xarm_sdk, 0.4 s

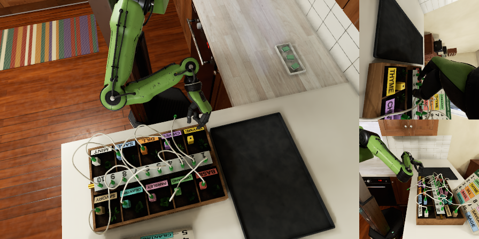R 329 -439 1096, -26 -59 -76, 93 -37 -3, 16, tips 15 25 124, 15 69 126, 6 44 74, -10 40 66. Base. Camera 369 -822 1934, -11 42 -90, 98 20 -2
arm.set_servo_cartesian([328.6, -439.4, 1096.4, -178.1, 40.1, 69.6])
arm.set_gripper_position(142)
arm.move_thumb(15.3, 25.2, 124.2)
arm.move_index(15.2, 68.9, 125.7)
arm.move_middle(6.5, 43.6, 74.2)
arm.move_ring(-10.1, 39.8, 66.3)
base.move(0.0, 0.0, 0.0)

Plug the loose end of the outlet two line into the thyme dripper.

arm.set_servo_cartesian([363.1, -402.4, 1085.3, -181.1, 36.4, 84.0])
arm.set_gripper_position(140)
arm.move_thumb(15.3, 25.0, 124.1)
arm.move_index(15.0, 69.3, 125.7)
arm.move_middle(6.4, 43.7, 74.5)
arm.move_ring(-10.1, 40.1, 65.8)
